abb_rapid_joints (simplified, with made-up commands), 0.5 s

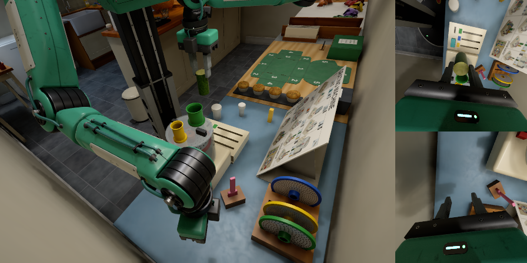R joints 29 17 -32 72 28 -90 -22, 620 -226 171, 0 0 -100, -70 71 0, 50. L joints 58 22 -92 129 58 -98 36, 314 24 354, 0 0 -100, 93 36 0, 36. Torso joints 945. Base. Camera 778 -278 628, -64 34 -69, 58 81 -13
T_ROB_R: MoveAbsJ [28.9,17.4,-31.7,72.5,28.2,-90.3,-21.7], v10, fine, tool0;
T_ROB_R: g_MoveTo 50.1;
T_ROB_L: MoveAbsJ [57.7,22.2,-91.6,129.3,57.7,-98.3,36.1], v10, fine, tool0;
T_ROB_L: g_MoveTo 36.1;
Set_torso [944.7];
Set_base [0.0,0.0,0.0];

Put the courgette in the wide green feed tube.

T_ROB_R: MoveAbsJ [28.8,17.4,-31.7,72.6,28.2,-90.3,-21.6], v10, fine, tool0;
T_ROB_L: MoveAbsJ [61.1,11.8,-87.7,117.1,62.6,-99.5,32.7], v200, fine, tool0;
T_ROB_L: g_MoveTo 34.3;
